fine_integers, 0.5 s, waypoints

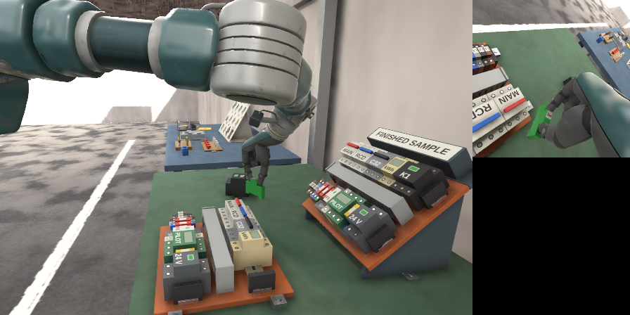R 500 -300 143, 0 0 -100, 25 97 0, 10, tips 15 29 124, 15 62 125, 7 45 63, -10 42 56, -22 42 51. Base. Camera -104 -658 390, 79 55 -27, 57 -82 0
49972,-29965,14307,-4014,-31157,-25,1003,1514,2864,12409,1535,6217,12485,674,4518,6313,-1047,4247,5565,-2188,4162,5108,0,0,0

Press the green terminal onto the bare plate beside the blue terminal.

46016,-27354,15060,119,-31397,-52,0,1691,4523,11931,1808,4716,11998,671,4479,6341,-1070,4277,5523,-2143,4157,5111,-12,-4,1
